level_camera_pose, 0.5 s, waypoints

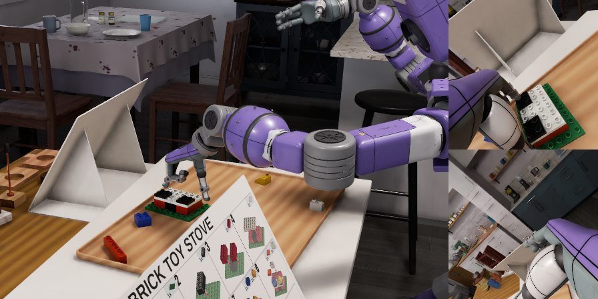R 207 263 1832, -53 21 -82, -82 12 56, 96, tips 15 -12 123, 21 106 124, 4 106 125, -13 107 122. L -73 611 1444, -2 100 4, 85 4 -53, 70, tips 16 11 124, 15 -104 124, 7 -43 74, -10 -40 66. Base. Camera 680, 1 33 94, 100 -3 0
R552566708447521418418512556096t500500500i500500500m500500500r500500500 L482653611498600504585504447070t500500500i500500500m500500500r500500500 B500500500

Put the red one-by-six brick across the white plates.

L480650608498600504588503452052t499488501i500512501m500499499
